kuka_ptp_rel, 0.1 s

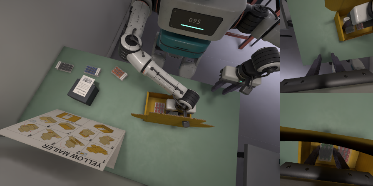R joints 94 0 -103 71 99 -79 62, 478 51 760, -1 0 -100, 14 -99 0, 55. L joints 96 57 -76 128 104 -102 72, 339 220 892, 0 0 -100, 0 -100 0, 42. Torso joints 234. Base. Camera 676 -82 1501, -33 -10 -94, -29 96 0

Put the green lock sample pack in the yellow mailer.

R: PTP_REL {A1 -0.08, A2 -0.04, A3 -0.03, A4 -0.09, A5 -0.04, A6 0.03, A7 -0.04}
R: GRIP(69.4)
